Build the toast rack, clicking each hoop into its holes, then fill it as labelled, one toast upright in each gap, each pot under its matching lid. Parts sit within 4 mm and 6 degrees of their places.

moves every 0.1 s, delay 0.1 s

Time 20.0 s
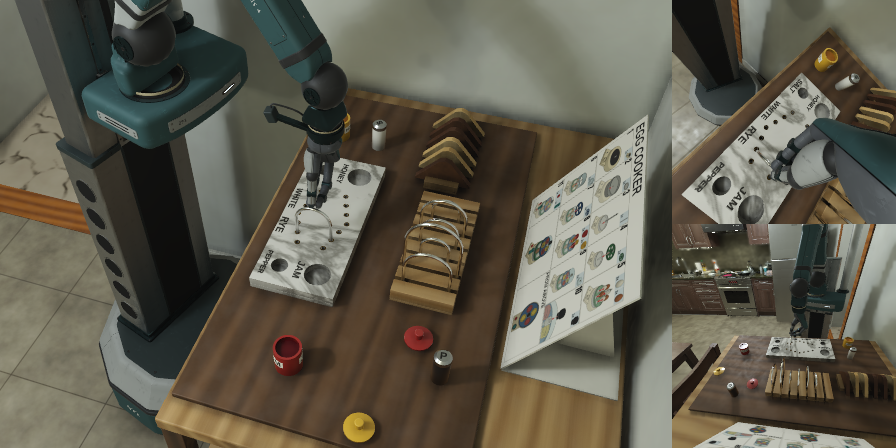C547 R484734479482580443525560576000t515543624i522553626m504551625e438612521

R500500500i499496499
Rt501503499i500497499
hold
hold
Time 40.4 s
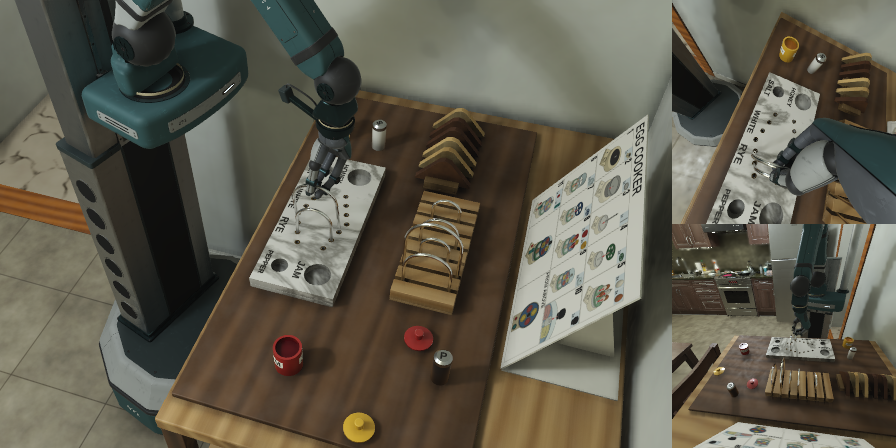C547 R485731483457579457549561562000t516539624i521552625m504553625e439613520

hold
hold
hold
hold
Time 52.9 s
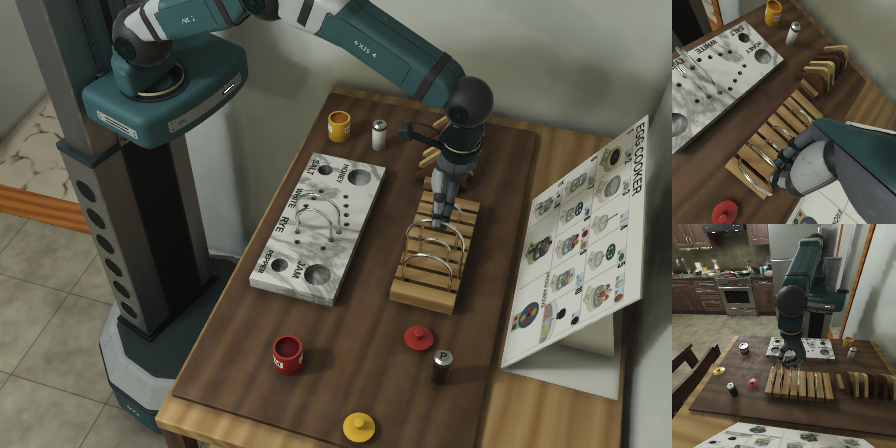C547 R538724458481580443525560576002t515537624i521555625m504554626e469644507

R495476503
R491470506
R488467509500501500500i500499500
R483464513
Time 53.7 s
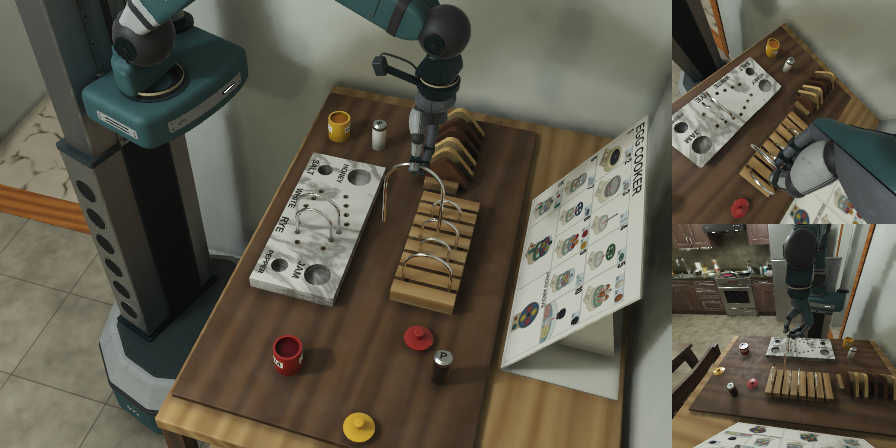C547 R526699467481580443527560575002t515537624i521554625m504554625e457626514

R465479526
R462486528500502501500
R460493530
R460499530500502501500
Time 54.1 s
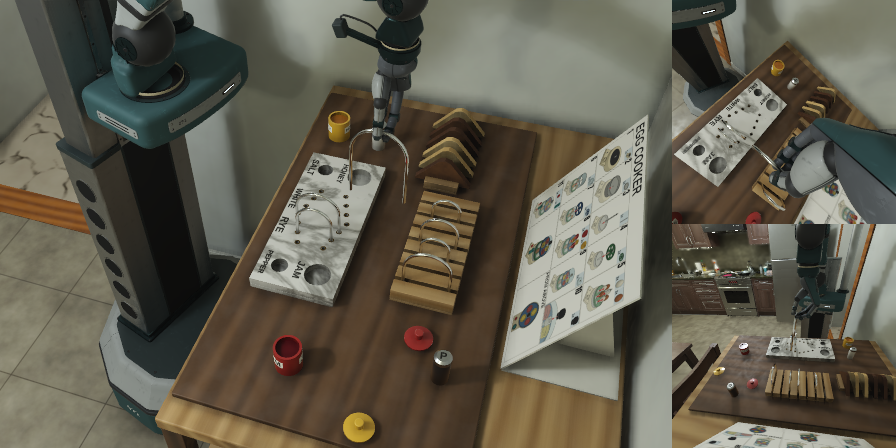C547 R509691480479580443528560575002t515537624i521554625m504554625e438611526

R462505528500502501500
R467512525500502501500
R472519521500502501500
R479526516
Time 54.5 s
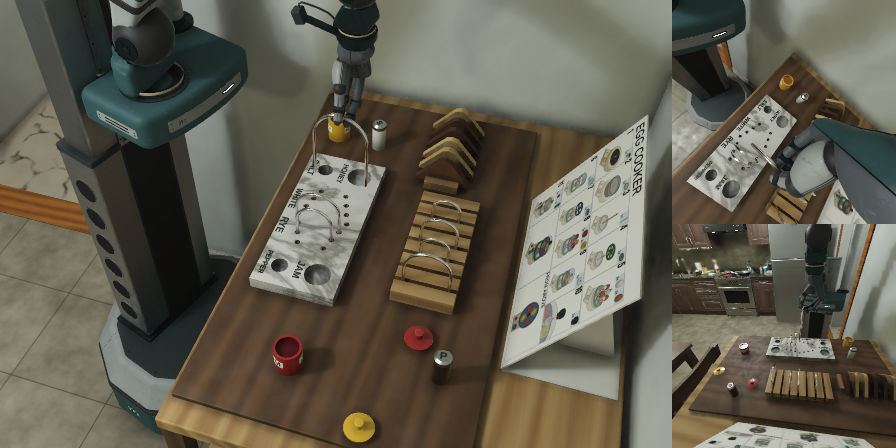C547 R495695490478580444530560574002t515537624i521554625m504554625e427606532

R485531511500501501500
R491535507500502500500
R495536504
R498532501
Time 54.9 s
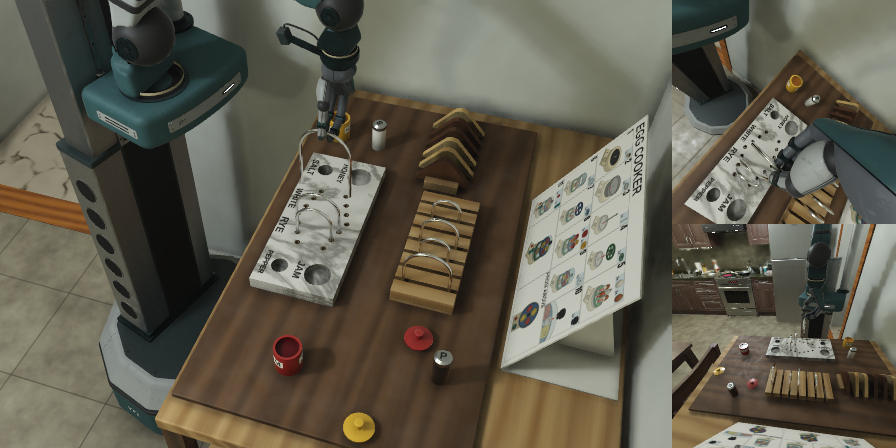C547 R489710494476580445532560573002t515537624i521554625m504554625e427606532

R499526500
R500519500500500500500
R500513500
R500508500
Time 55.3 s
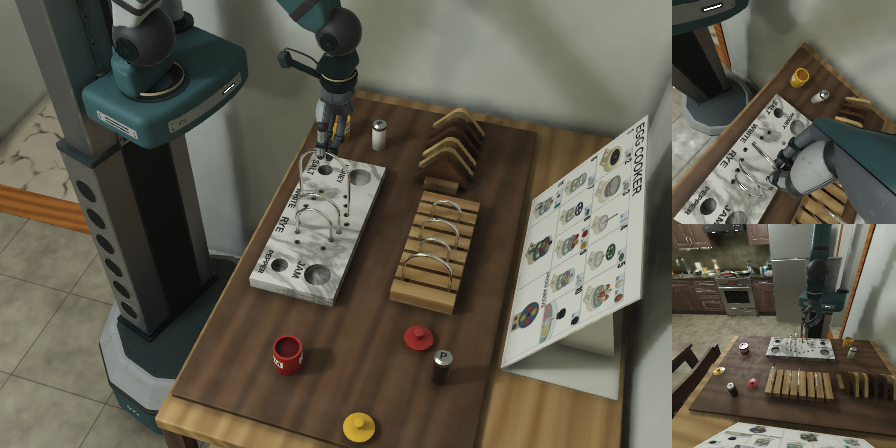C547 R489719494476580445531560573002t515537624i521554625m504554625e430607531

R500504500
hold
R500500500
hold
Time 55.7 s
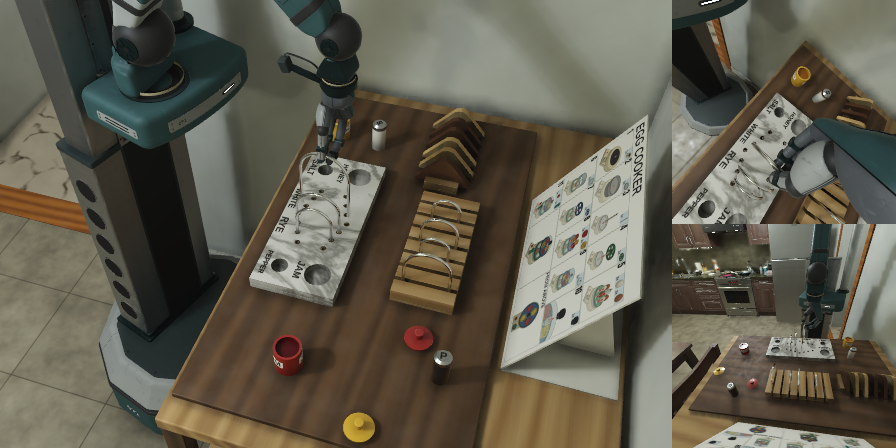C547 R489721494476580445532560573002t515537624i521554625m504554625e432608530

hold
hold
hold
hold
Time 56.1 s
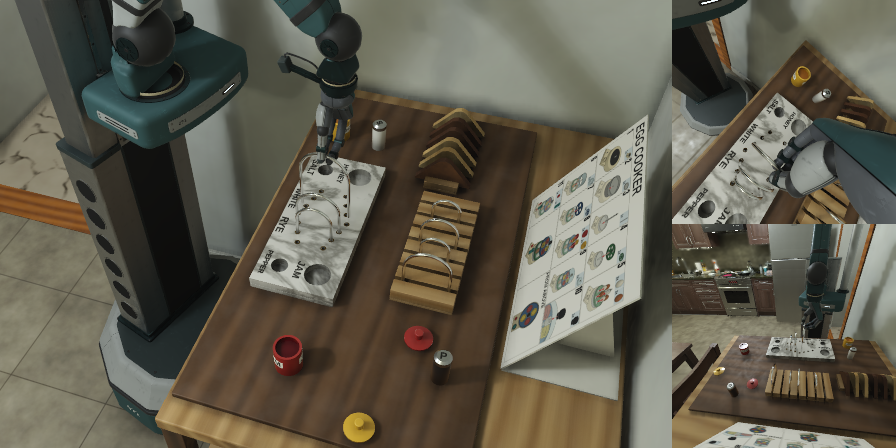C547 R489721494476580445531560573002t515537624i521554625m504554625e432608530

hold
hold
hold
hold
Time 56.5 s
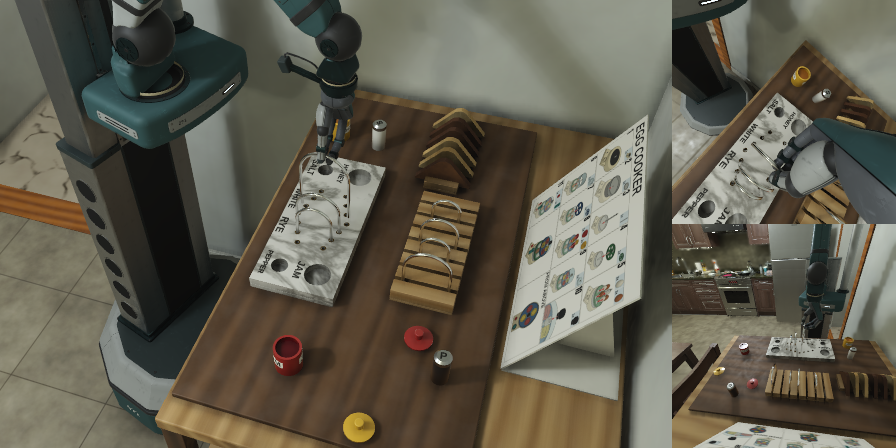C547 R489721494476580445531560573002t515537624i521554625m504554625e432608530

hold
hold
hold
hold
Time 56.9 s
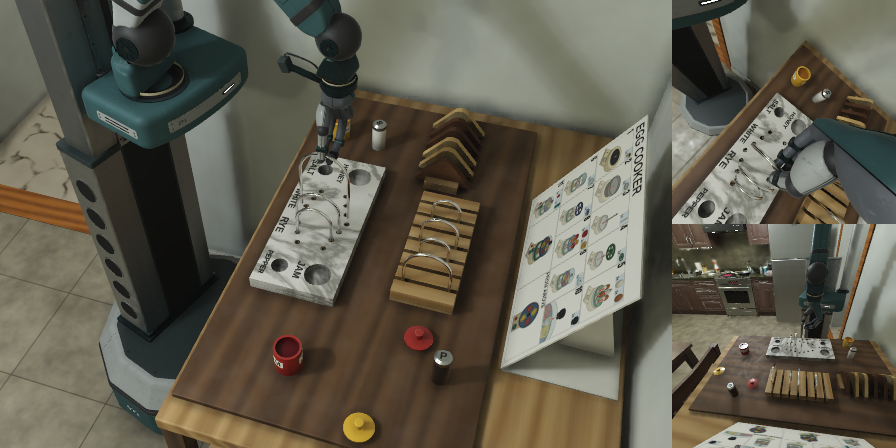C547 R489721494476580445531560573002t515537624i521554625m504554625e432608530

hold
hold
R499500499
R499500499500499500500
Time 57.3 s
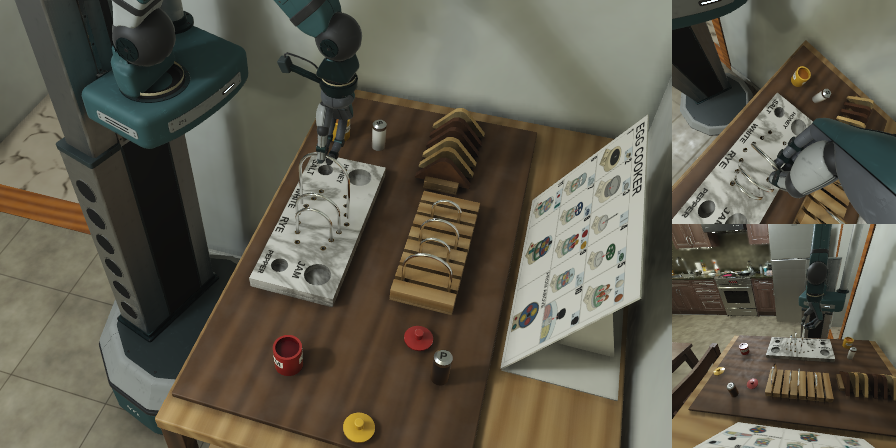C547 R489721494476580445531560573002t515537624i521554625m504554625e432608530

R499501498500497500500
R498501497500496500500
R498501496500496500500
R498500495500495500500
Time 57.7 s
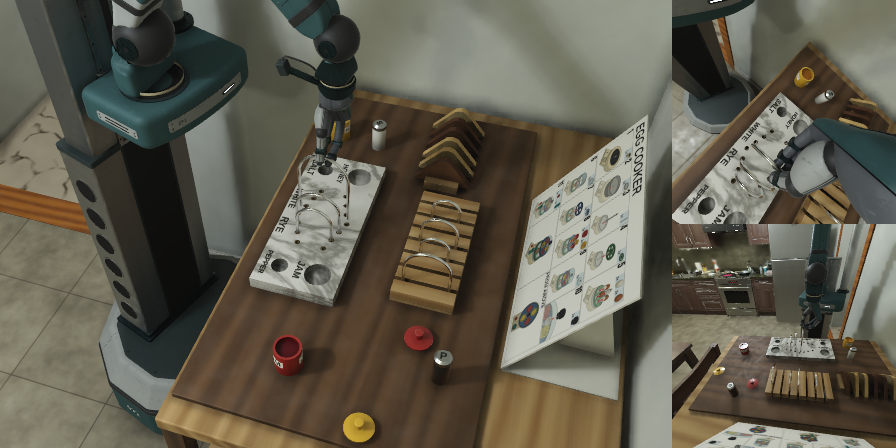C547 R489721493479580444528560575002t515537624i521554625m504554625e432608530

R498501496500495500500
R498501497500496500500
R498501497500497500500
R499500498500498500500
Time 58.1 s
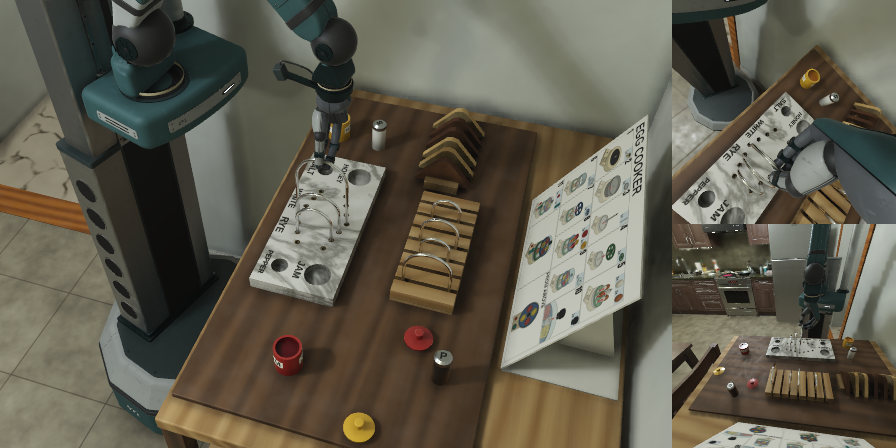C547 R488722491483580442523560576002t515537624i521554625m504554625e431608529

R499500499
hold
hold
hold
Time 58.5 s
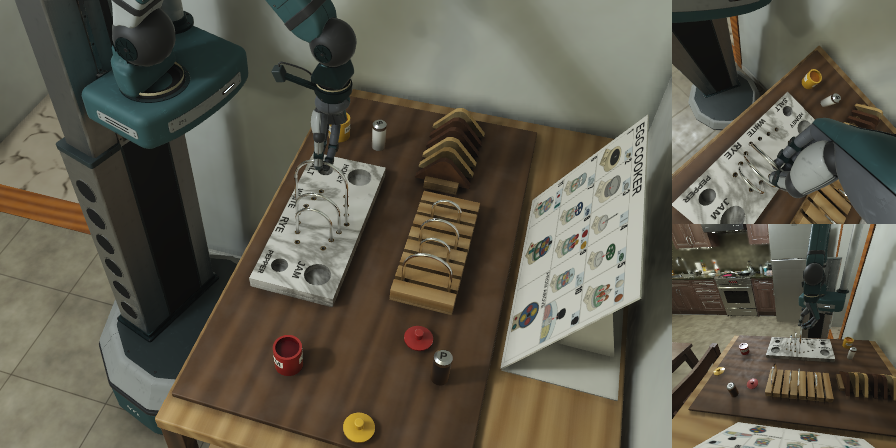C547 R488722491483580442523560577002t515537624i521554625m504554625e431608529

hold
hold
hold
hold
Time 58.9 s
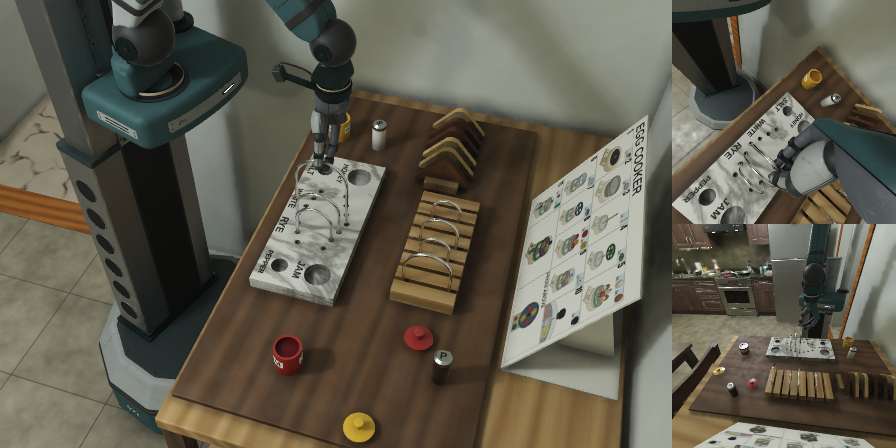C547 R488722491483580442523560577002t515537624i521554625m504554625e431608529

hold
hold
hold
hold
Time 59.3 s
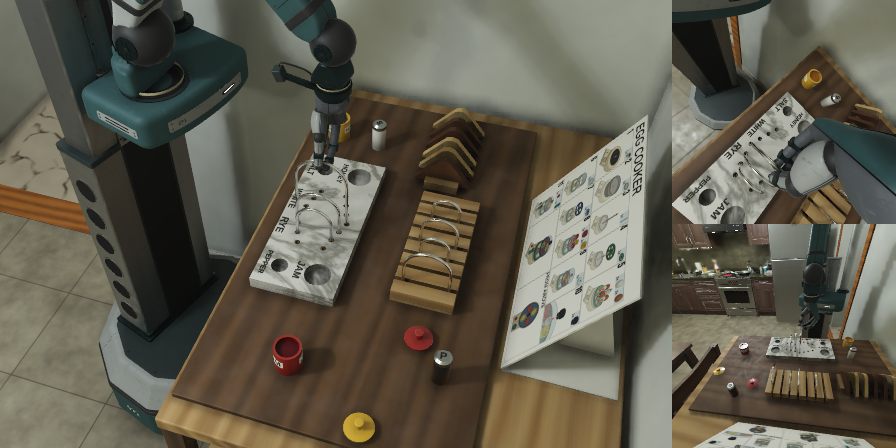C547 R488722491483580442523560577002t515537624i521554625m504554625e431608529

hold
hold
hold
R500500500500499500500
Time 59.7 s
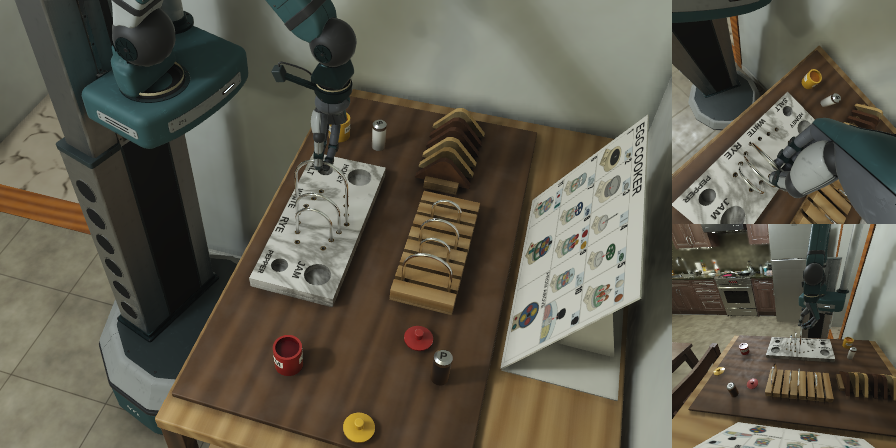C547 R488722491483580442523560577002t515537624i521554625m504554625e431608529

R500500499
hold
hold
R500501500
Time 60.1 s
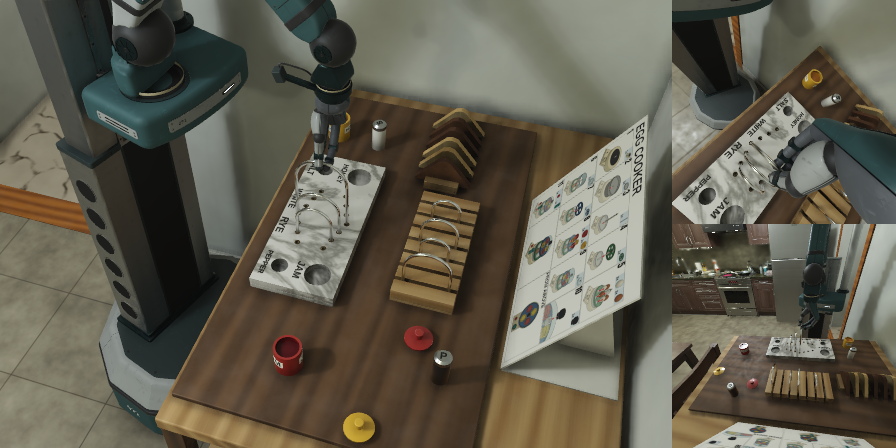C547 R488722491483580442522560577002t515537624i521554625m504554625e431608529

R500503500
R500504500
R500504500
R500504500
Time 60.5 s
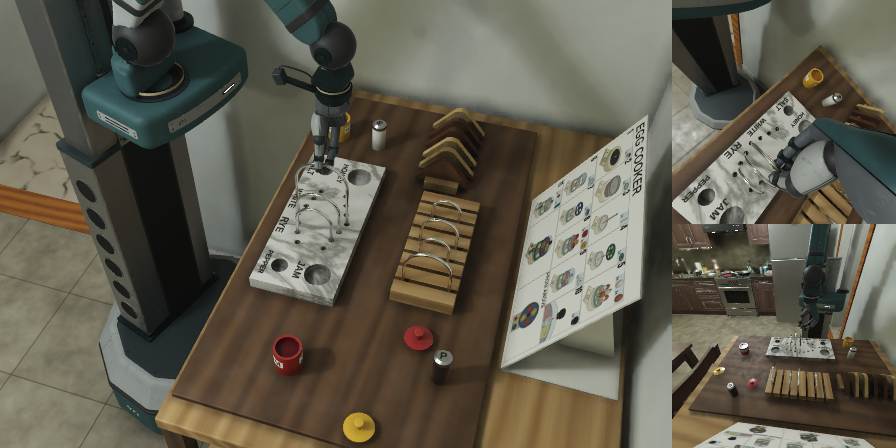C547 R488723491483580442522560577002t515537624i521554625m504554625e432608529

R500503500
hold
hold
hold
hold
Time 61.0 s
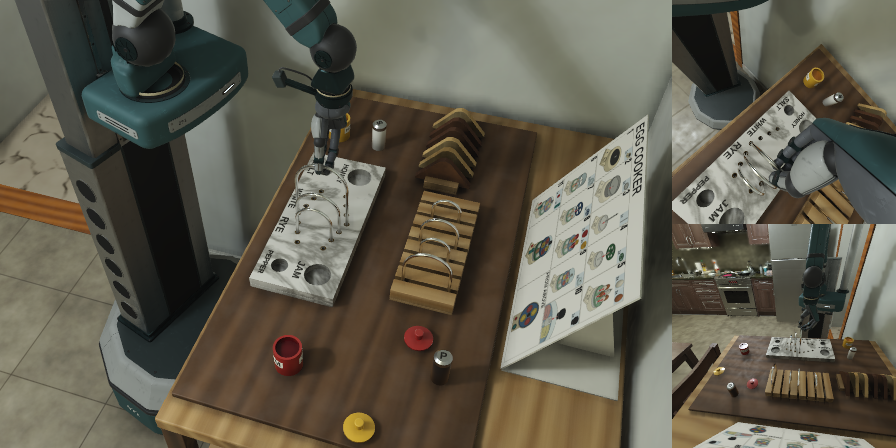C547 R488724491483580442522560577002t515537624i521554625m504554625e433608528

hold
R500501500
R500502499
R500504498
R500504497
R500504497
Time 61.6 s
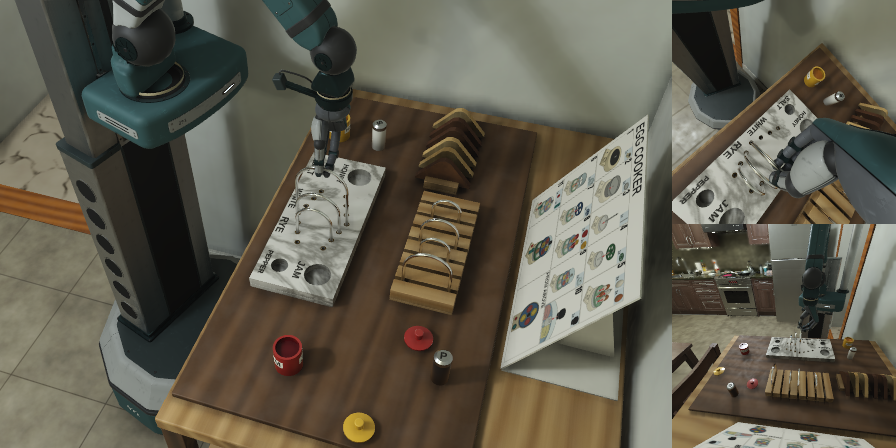C547 R488726490483580442522560577002t515537624i521554625m504554625e434609528

hold
R500501500
hold
hold
hold
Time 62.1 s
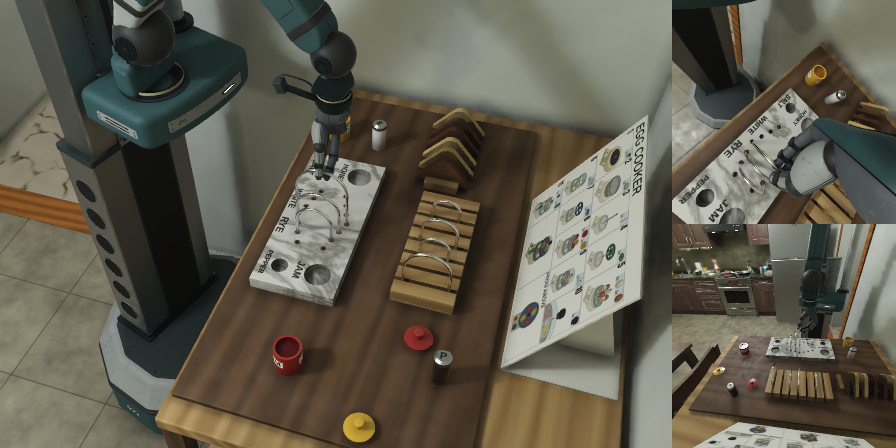C547 R488726490483580442522560577002t515537624i521554625m504554625e434609527

hold
R501500501i500499500
Rt500498500i500502500m500502500
Rt500495500i500505500m500505500
Rt500492500i500509500m500509500
R500499502t500495500m500508500
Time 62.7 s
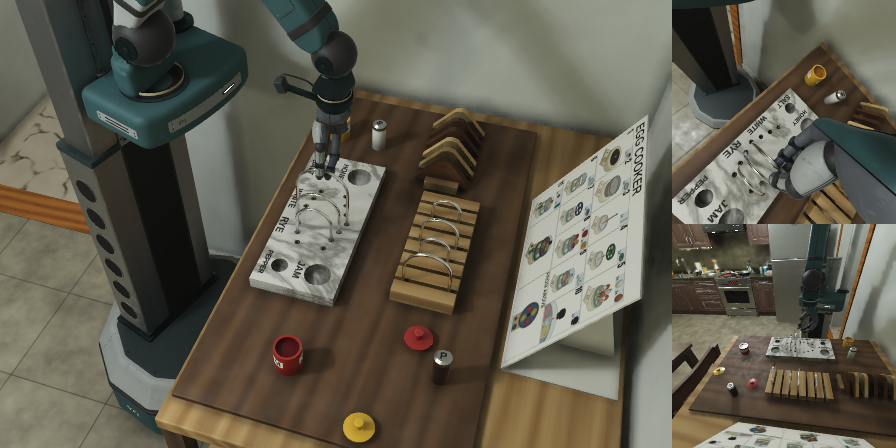C547 R488726490483580442522560577010t515533624i521558625m504559625e434609527

R500495505t500497501m500505500
R500492507t500504501i500496501m500495500
R500491505i500496501m500495500
R500492503t500506500i500495500m500495500
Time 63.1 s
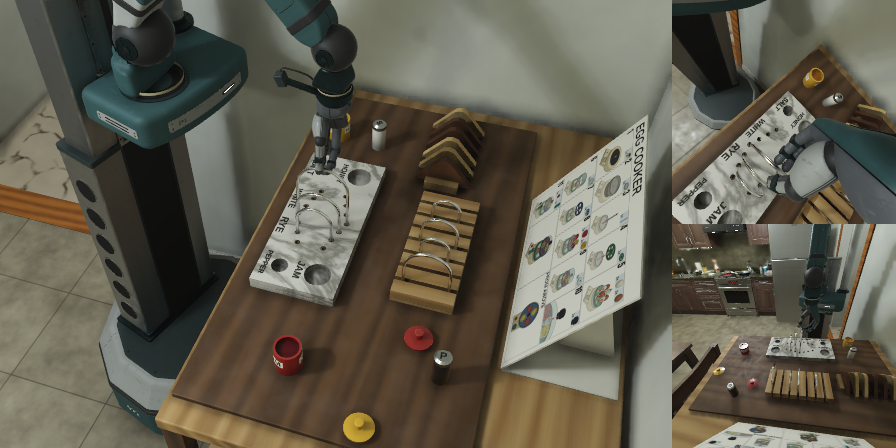C547 R488724492484580442522560577012t515533625i521560626m504559626e433608529

R500493498500501500500t500506500i500493500m500494500
R499494495500502500500t500505500i500493500
R499495494500502500500t500505500i500493500m500494500
R499497495t500505500m500495500
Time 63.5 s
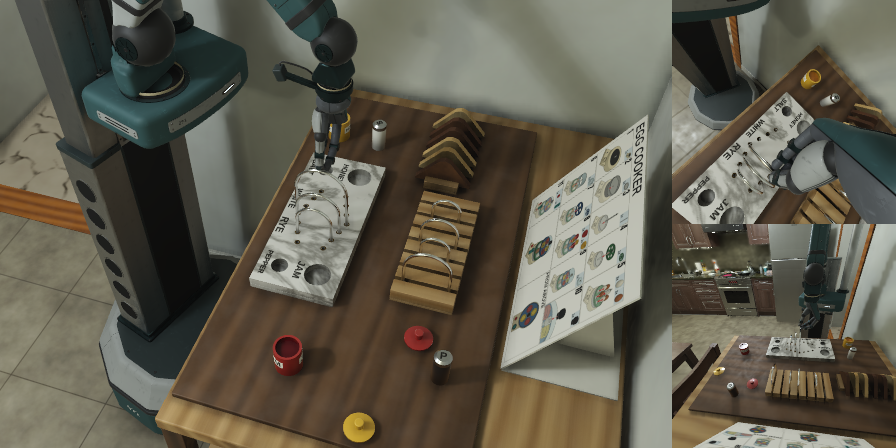C547 R488721491483580442523560576000t515539625i521554626m504554626e431608529

R499498497500501500500t500505498i500495498m500497499
R500499499t500508497i500494497m500497498
Rt500504498i500498499m500499499
Rt501505499
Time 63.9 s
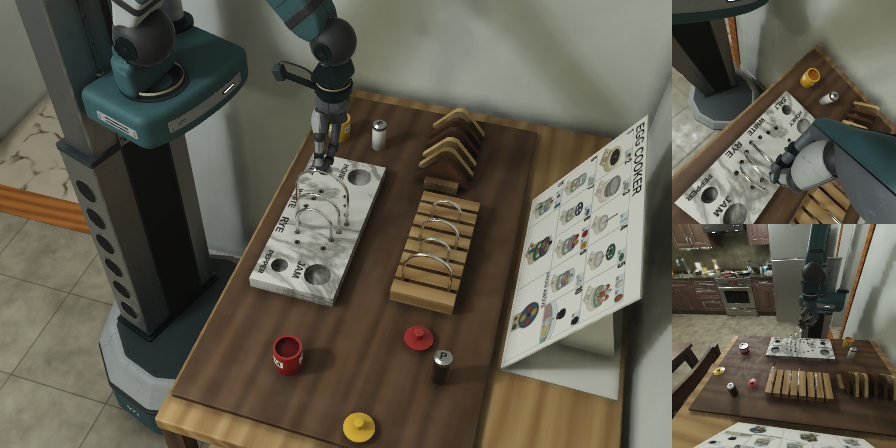C547 R488721490482580443524560576000t514540624i521548625m504550625e431608529

hold
hold
Rt501504499i500501500
hold
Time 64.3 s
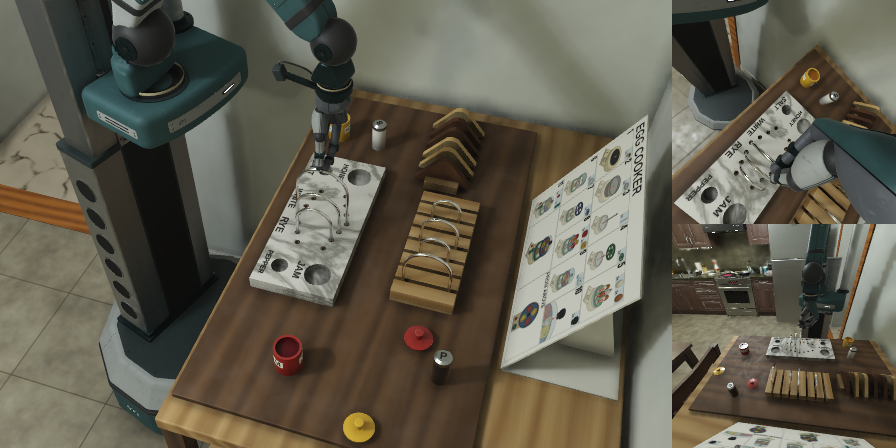C547 R488721490482580443524560576000t514540625i521548625m504550625e431608529

hold
hold
hold
hold
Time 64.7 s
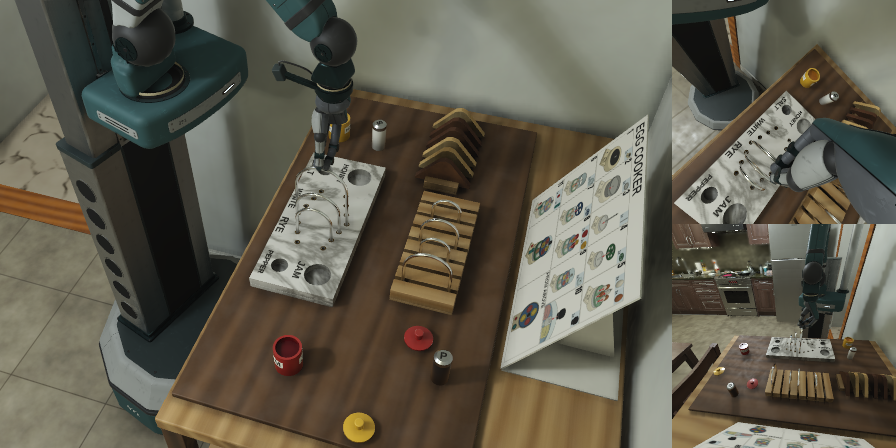C547 R488721490482580443524560576000t514540625i521549625m504550625e431608529

hold
Ri500501500
Rt500503498
Ri501502500
Rt500504498i501501500
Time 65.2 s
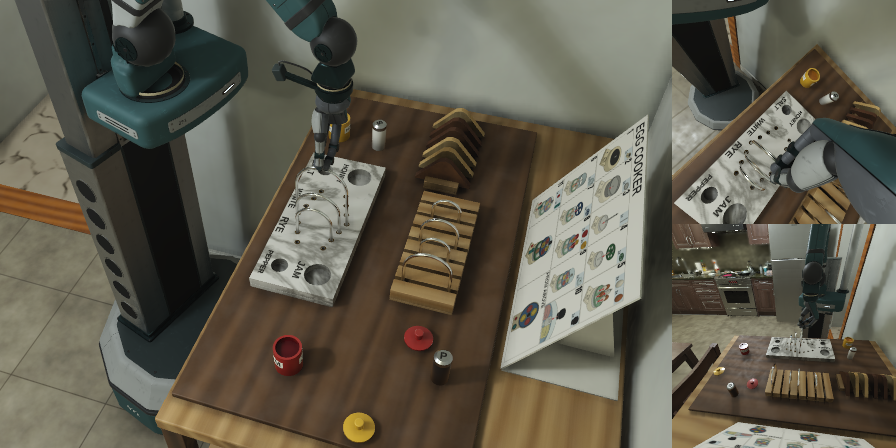C547 R488721490482580443524560576000t514539624i521549625m504550625e431608529

Rt501505499m500499500
Rt501504499i500503500m500501500
R500499500t500498500i501509502m500505501
Rt500492500i501513502m500511501
R500499500t500490500i501514500m500511500
R500499501i500511500m500508500
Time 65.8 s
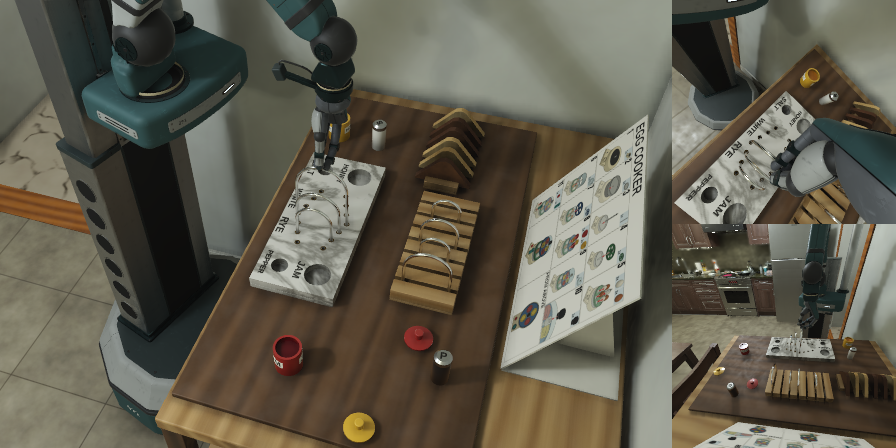C547 R488720490482580443524560576005t514536624i522554627m504557625e431608529

R500499502t501496500i500509499
R501501505i499503499
R502503508t501500500
R503505510
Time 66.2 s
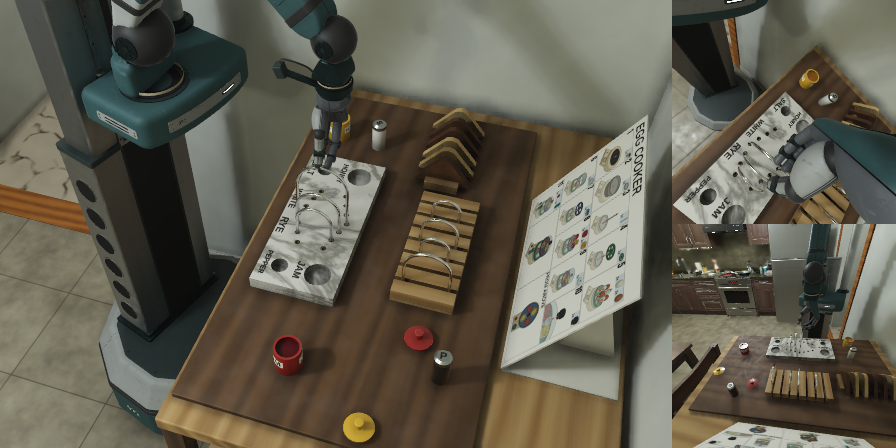C547 R488720492482580443524560576017t515530624i522562625m504562625e431607529

R503506510500501500500t500501500
R502504508i500499500
hold
hold
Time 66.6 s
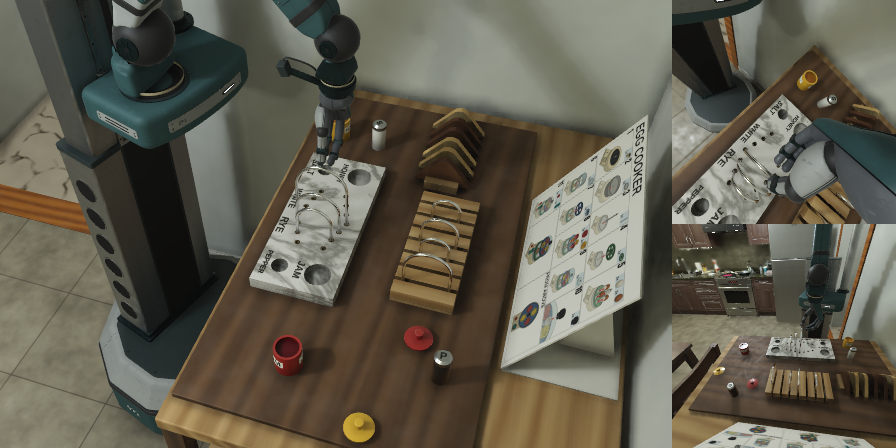C547 R489722496481580443525560576017t515531624i521562625m504562625e432608530

hold
R499502499
R499504497
R499505496
R499506495
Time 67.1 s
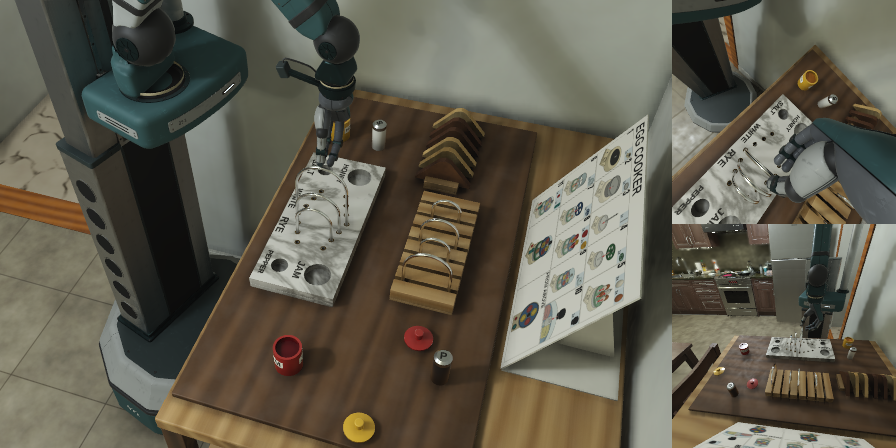C547 R489723495481580443525560576016t515531624i521562625m504562625e432608530

R498506495
R498504494t500504500i500495500m500495500
R498503496
R499502497t500504500i500495500m500495500
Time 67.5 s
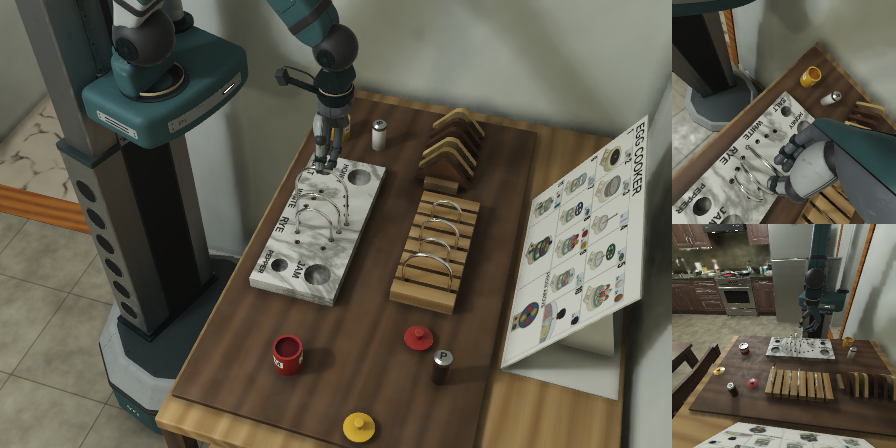C547 R488725492481580443525560576013t515532624i521560626m504560626e434609528

Rt500504500i500494500m500495500
Rt500504500i500495500m500495500
R500500500t500504500i500494500m500494500
Rt500501499i500498499m500499499
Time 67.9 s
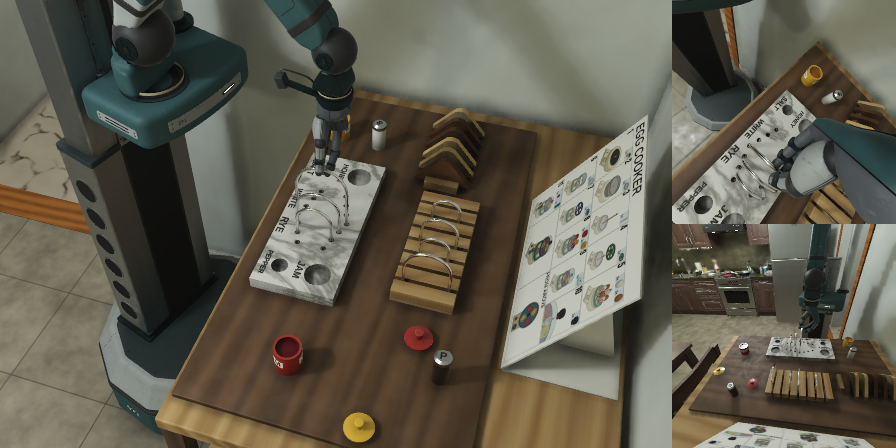C547 R488726492481580443525560576004t515536624i521555626m504555626e434609528

hold
R500499500
R500497500
R500495500
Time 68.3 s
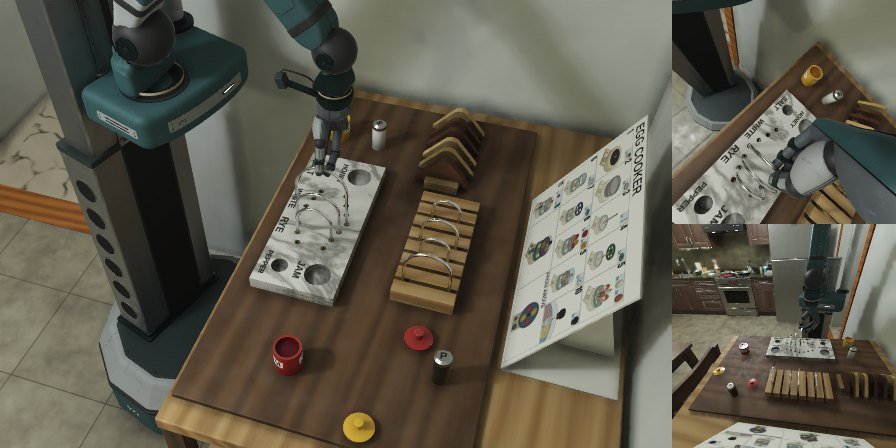C547 R488726492481580443525560576004t515536624i521554625m504555625e434609528

R500493500
R500492500
R500492500
R500494500
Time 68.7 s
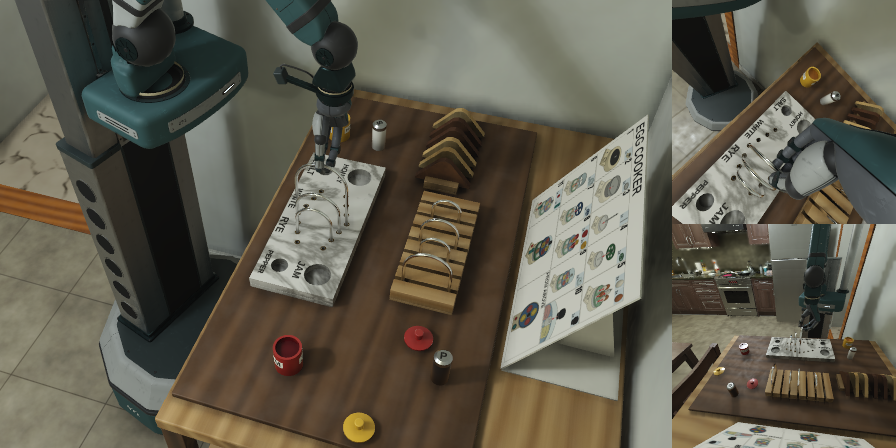C547 R488723492482580443525560576004t515536624i521554625m504555625e432608529

R500496500
R500498500
hold
hold
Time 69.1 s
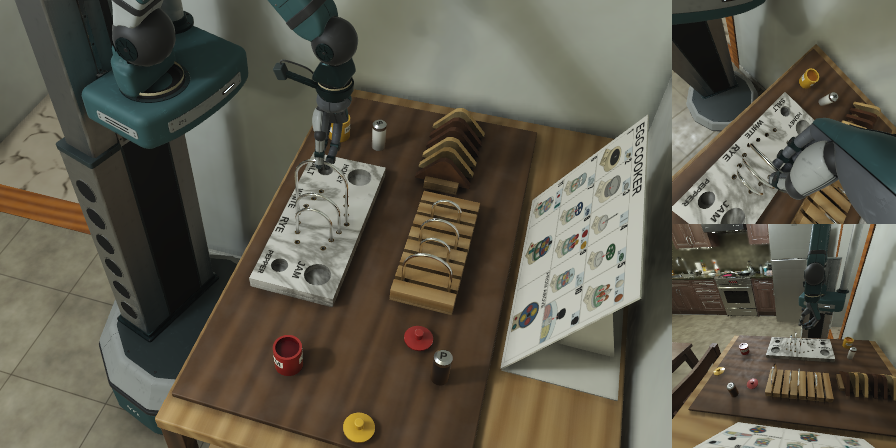C547 R488721492481580443525560576004t515536624i521554625m504555625e431608529

hold
hold
hold
hold
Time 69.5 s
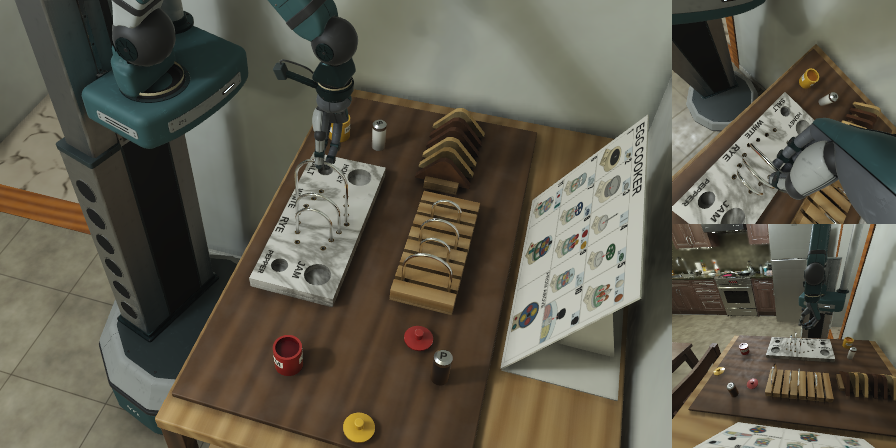C547 R488721492481580443525560576004t515536624i521554625m504555625e431608529

hold
hold
hold
Rt501502500
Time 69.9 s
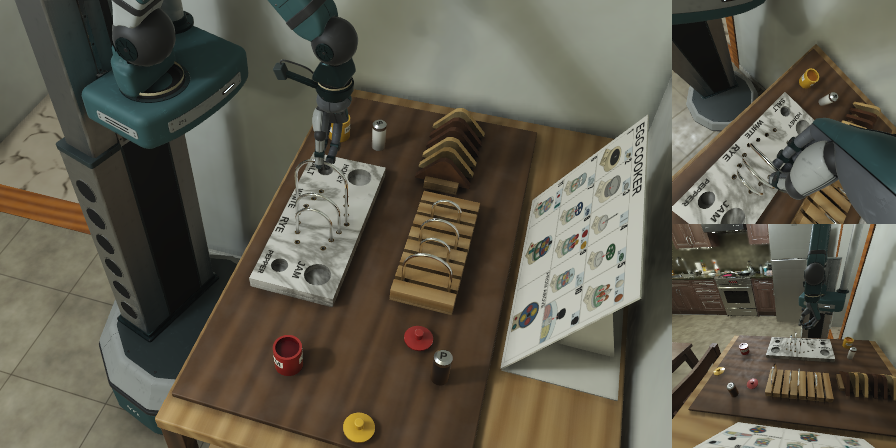C547 R488721492481580443525560576004t515536624i521554625m504555625e431608529

hold
hold
hold
hold
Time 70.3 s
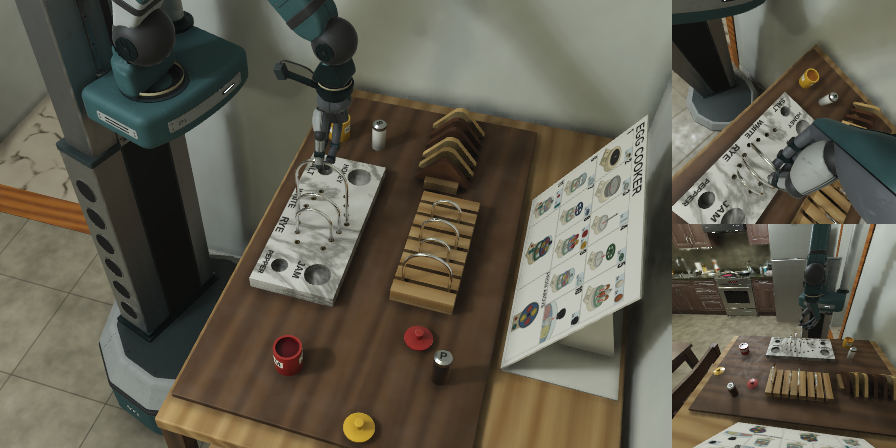C547 R488721492481580443525560576004t516536624i521554625m504555625e431608529

hold
R500500499500499500500t500501500
hold
R500500499500499500500
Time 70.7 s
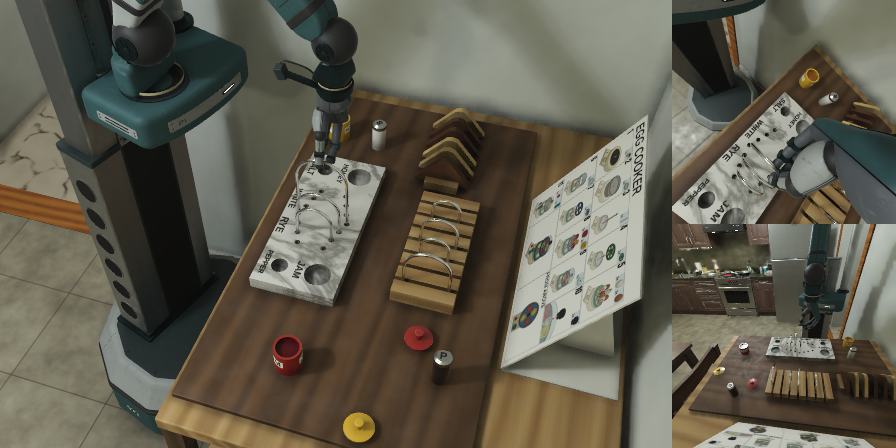C547 R488722492482580443524560576004t515536624i521554625m504555625e432608529

R500500499500499500500
R500500499500499500500
hold
Rt500502499
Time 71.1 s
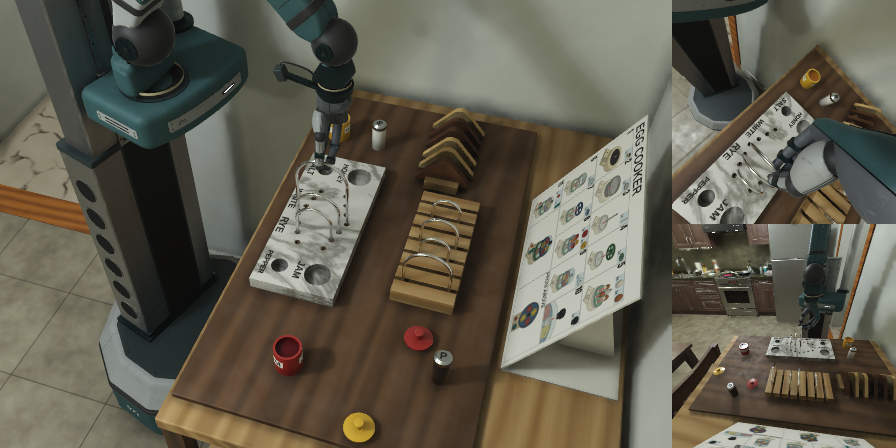C547 R488722492483580442523560576004t515536624i521554625m504555625e432608529

R500500499500499500500
hold
hold
hold
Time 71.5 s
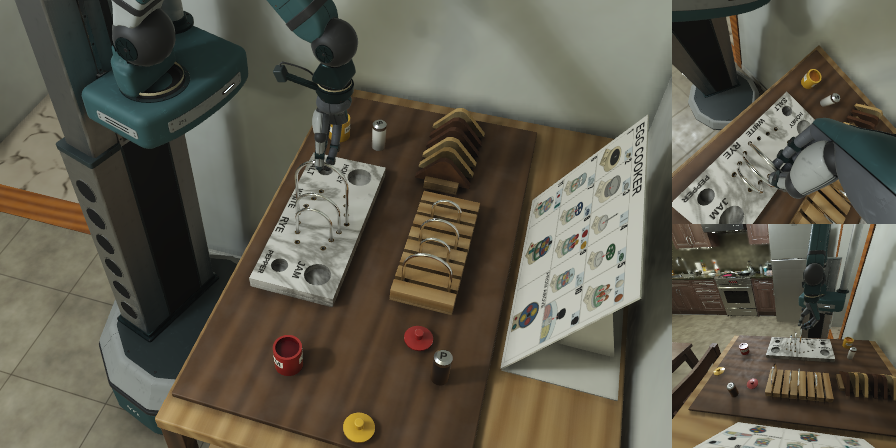C547 R488722491483580442522560577003t515536624i521554625m504555625e432608529

hold
hold
hold
hold
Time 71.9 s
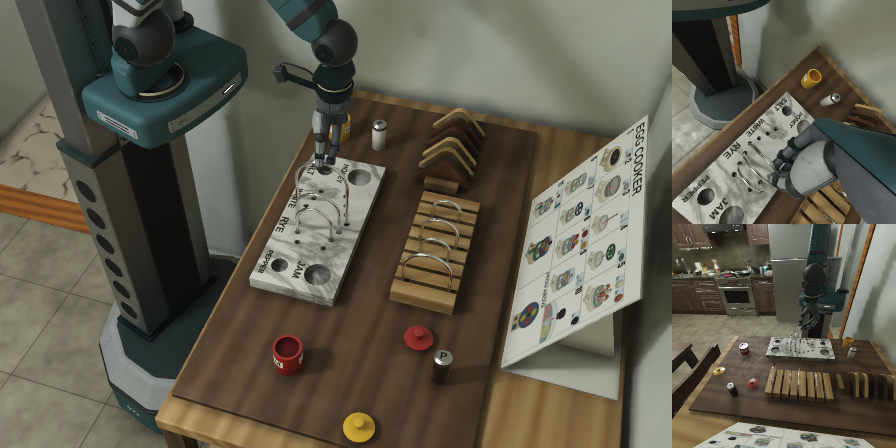C547 R488722491483580442522560577003t515536624i521554625m504555625e432608529

hold
hold
hold
hold
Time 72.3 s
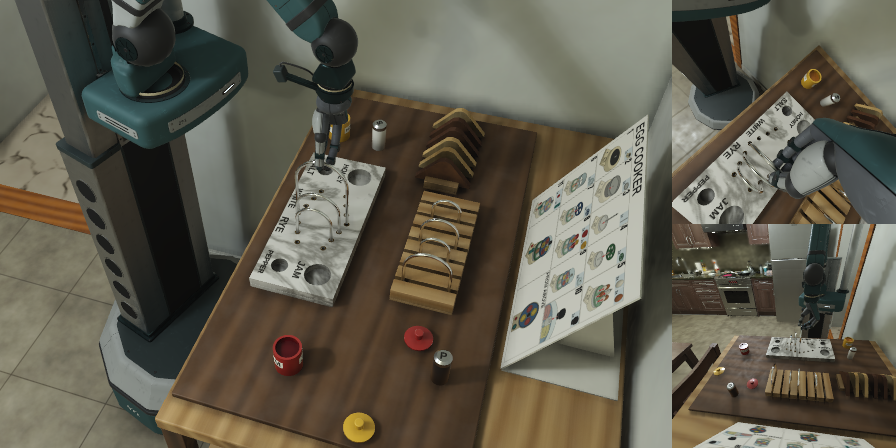C547 R488722491483580442522560577003t515536624i521554625m504555625e432608529

hold
hold
hold
R500499501
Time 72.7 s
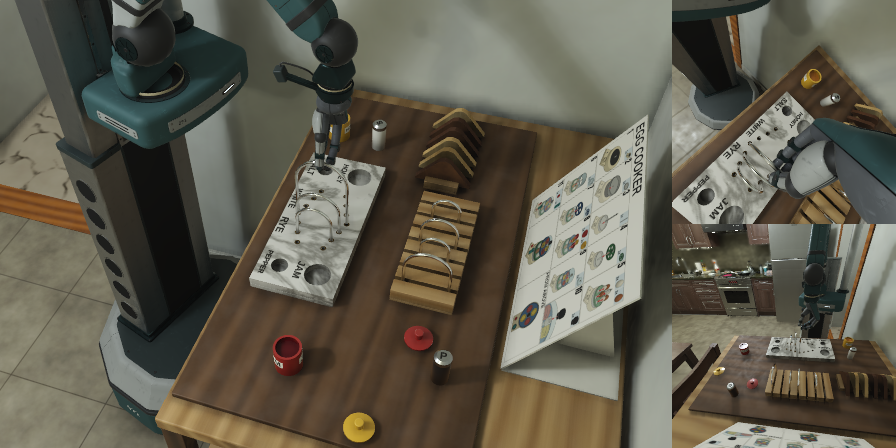C547 R488722491483580442522560577003t515536624i521554625m504555625e432608529

hold
R500500501
hold
hold
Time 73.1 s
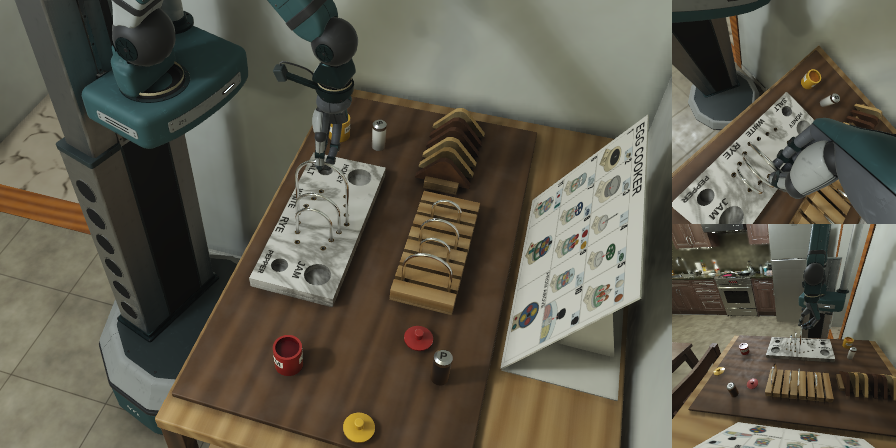C547 R488722492483580442522560577003t515536624i521554625m504555625e432608529

hold
hold
hold
hold
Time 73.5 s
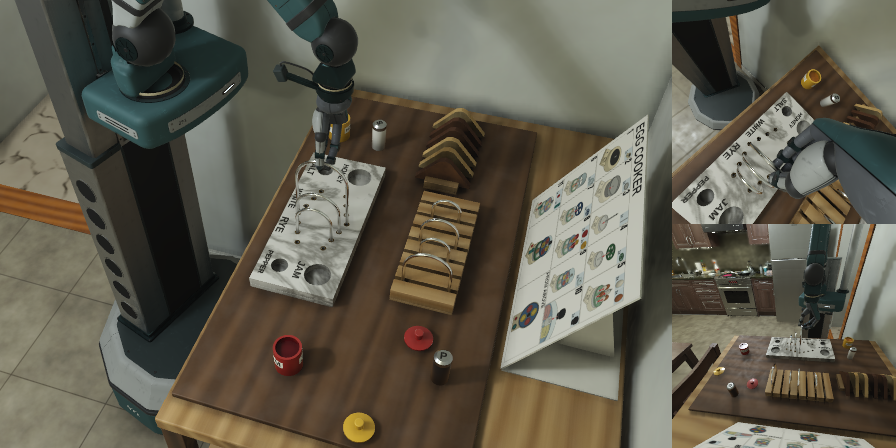C547 R488722492483580442522560577003t515536624i521554625m504555625e432608529

hold
hold
hold
hold
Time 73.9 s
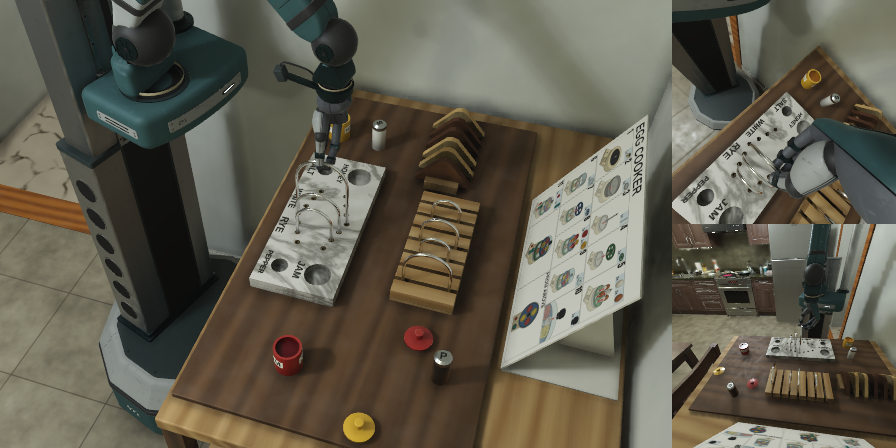C547 R488722492483580442522560577003t515536624i521554625m504555625e432608529

hold
hold
hold
R500501500
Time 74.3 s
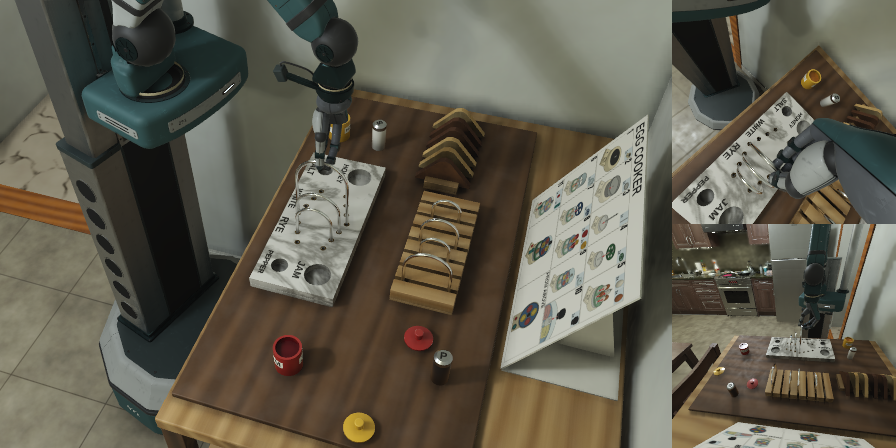C547 R488722492483580442522560577003t515536624i521554625m504555625e432608529

R500502500
R500503500
R500503500
R500503500
